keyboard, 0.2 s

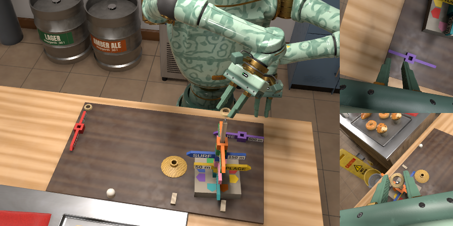R 151 754 703, -53 71 -47, -67 0 75, 31. L 315 975 890, -2 94 -34, -100 0 5, 24. Base. Camera 1890, 0 74 68, 100 1 0

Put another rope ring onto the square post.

R> d2 f6 s1 x8
